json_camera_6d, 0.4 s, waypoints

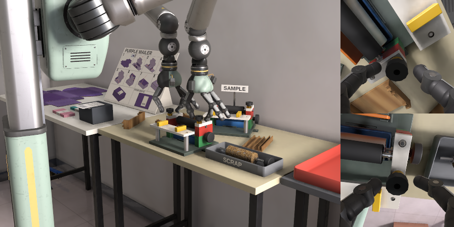R 101 8 1420, 1 97 25, 81 14 -57, 40, tips 0 -29 144, 23 102 129, 0 28 146, -23 103 129. L -2 -19 1531, 1 97 24, -100 2 -4, 40, tips 0 30 144, 23 -103 129, 0 -28 146, -23 -101 131. Base. Camera 485, -1 -97 -25
{"right": {"position": [0.101, 0.008, 1.420], "rotation": [0.584, -0.207, 0.785, 0.812, 0.136, -0.568], "gripper": 0.040, "thumb": [0.000, -0.029, 0.144], "index": [0.023, 0.102, 0.129], "middle": [0.000, 0.028, 0.146], "ring": [-0.023, 0.103, 0.129]}, "left": {"position": [-0.002, -0.019, 1.531], "rotation": [0.044, 0.244, -0.969, -0.999, 0.021, -0.040], "gripper": 0.040, "thumb": [0.000, 0.030, 0.144], "index": [0.023, -0.103, 0.129], "middle": [0.000, -0.028, 0.146], "ring": [-0.023, -0.101, 0.131]}, "base": [0.000, 0.000, 0.000]}

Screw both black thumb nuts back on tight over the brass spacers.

{"right": {"position": [0.101, 0.008, 1.420], "rotation": [0.587, -0.207, 0.782, 0.809, 0.137, -0.571], "gripper": 0.034, "thumb": [0.000, -0.025, 0.144], "index": [0.023, 0.102, 0.129], "middle": [0.000, 0.023, 0.146], "ring": [-0.023, 0.103, 0.129]}, "left": {"position": [-0.002, -0.020, 1.531], "rotation": [0.042, 0.244, -0.969, -0.999, 0.021, -0.038], "gripper": 0.035, "thumb": [0.000, 0.026, 0.144], "index": [0.023, -0.103, 0.129], "middle": [0.000, -0.024, 0.146], "ring": [-0.023, -0.103, 0.128]}, "base": [0.000, 0.000, 0.000]}
